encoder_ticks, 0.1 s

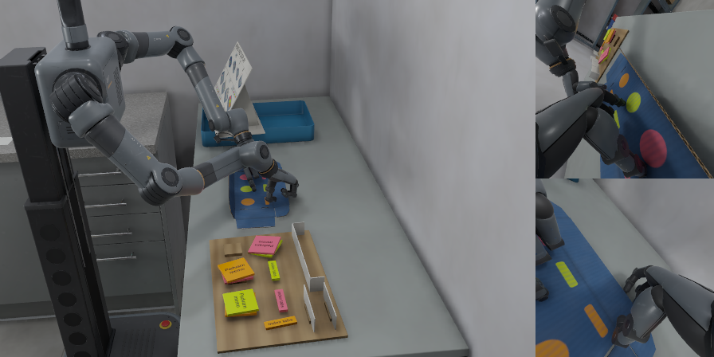R joints 36 20 -56 79 18 -55 42, 607 1 11, -4 -2 -100, 93 35 -4, 27, tips 17 18 108, 27 79 110, 6 44 75, -13 40 67. L joints 66 64 -106 106 72 -7 -29, 525 148 15, 31 1 -95, -8 100 -2, 72, tips 17 13 121, 29 -107 123, 6 -44 75, -13 -40 67. Torso joints 770. Base. Camera 454 -1511 909, 6 88 -47, 100 -9 -3
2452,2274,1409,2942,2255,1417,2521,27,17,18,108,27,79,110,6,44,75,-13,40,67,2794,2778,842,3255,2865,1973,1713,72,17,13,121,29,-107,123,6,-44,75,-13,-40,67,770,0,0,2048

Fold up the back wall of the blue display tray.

2450,2280,1410,2964,2262,1402,2516,12,17,18,108,26,67,107,6,44,75,-13,40,67,2768,2761,853,3230,2844,1962,1727,56,25,8,122,29,-107,123,6,-44,75,-13,-40,67,769,0,0,2048
